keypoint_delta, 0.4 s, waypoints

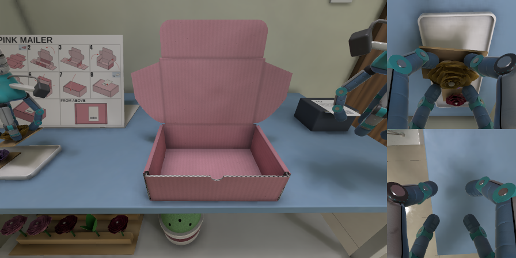R 280 132 231, -12 99 4, 72 6 69, 45, tips 0 -29 123, 29 0 123, 0 29 123, -29 0 123. L -398 192 307, -18 98 0, 70 13 -71, 40, tips 0 27 122, 27 0 123, 0 -26 123, -27 0 123. Base. Head 0 32. Camera 286, 0 53 85, 100 0 0

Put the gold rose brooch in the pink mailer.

R500500500497500497503500503t500500500i500500501m500500500r501500500 L502483500490497511511501490t500491497i483500494m500515495r515500494 B500500500
